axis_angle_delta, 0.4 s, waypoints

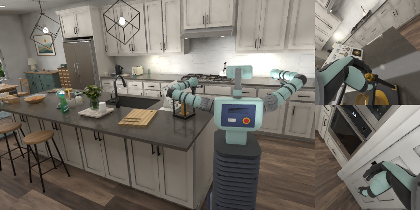R 494 -460 252, 0 0 -100, -5 -100 0, 26, tips 13 19 105, 20 59 106, 6 58 105. L 489 354 203, -1 0 -100, -98 -19 1, 24, tips 13 -21 104, 19 -57 105, 5 -58 105. Base. Camera -1515 196 786, 92 25 -31, 24 -97 -6

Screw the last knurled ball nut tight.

right position: 0.0 0.0 0.0; gripper: 2.7; thumb: 0.0 -0.1 0.0; middle: 0.0 0.0 0.0
left position: 0.1 0.0 0.0; rotation: 0.01 0.00 1.00 45.2; gripper: 1.6; thumb: 0.0 -0.4 0.0; index: 0.1 0.3 0.0; middle: 0.0 0.5 0.0
base: 0.0 0.0 0.0
